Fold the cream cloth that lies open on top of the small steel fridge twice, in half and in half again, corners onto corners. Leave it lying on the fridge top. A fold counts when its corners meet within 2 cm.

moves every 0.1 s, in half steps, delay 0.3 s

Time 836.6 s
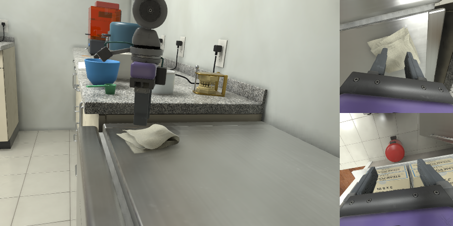C516 R408508273500600500594500534094e345437313 L492549396500600502505498600049e443433388

L513500487506534499500
L512502489504534498500
L512502489504534498500
L510502487506534499500
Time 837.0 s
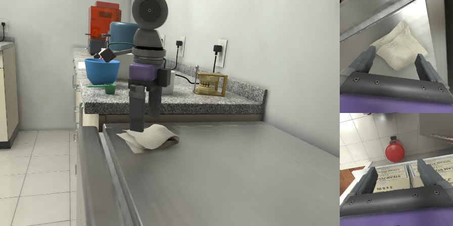C516 R408508273500600500594500534094e345437313 L494549393503600505530494595094e443433387

L511504486507534497500
L512504489505534496500
L511504490504532498500
L511504490503528499500
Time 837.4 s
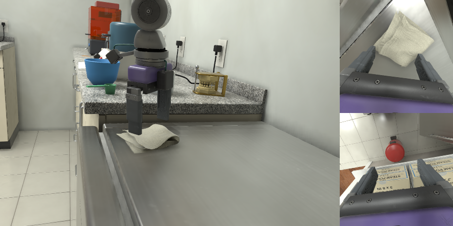C516 R408508273500600500594500534094e345437313 L497549391506600508554490584094e444434386

L509508489503524499500
L510518487503514499500
L512528484
L510528487
